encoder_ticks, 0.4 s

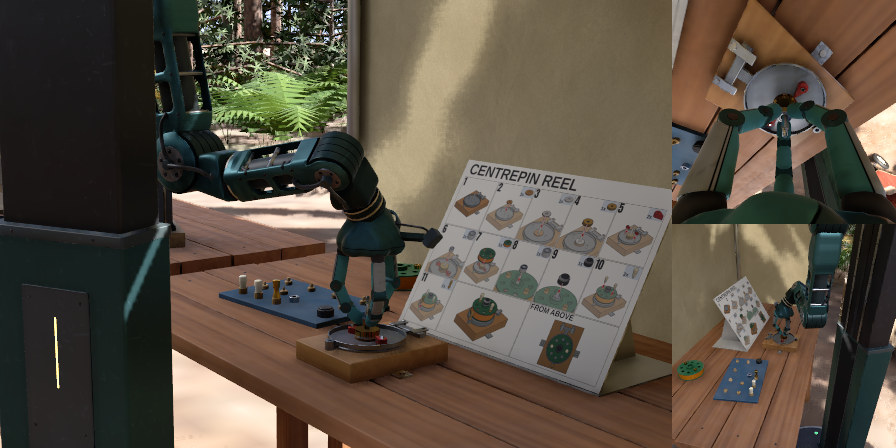R joints 97 4 98 39 -92 107, 105 -341 71, 0 1 -100, -94 34 0, 11, tips 0 -13 151, 11 7 152, -13 8 152. Torso joints 826. Base. Camera -1225 -934 477, 88 43 -18, 44 -90 1
3157,2091,3164,2491,1006,3267,11,0,-13,151,11,7,152,-13,8,152,826,0,0,2048

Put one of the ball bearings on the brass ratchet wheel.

3157,2090,3153,2491,1017,3259,0,-1,-1,145,-6,0,142,5,-3,140,826,0,0,2048
